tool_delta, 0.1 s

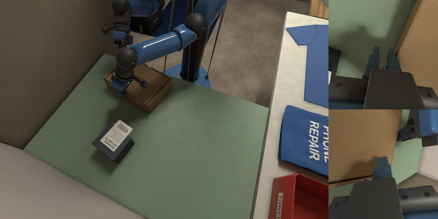R -207 563 556, -7 74 -67, -11 -68 -73, 0. L -217 624 415, -35 94 -3, 41 18 89, 18. Base. Camera 702, -2 88 47, 100 2 0

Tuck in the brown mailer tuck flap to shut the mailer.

R485502499495506492501 L499509499500500500501 B500500500
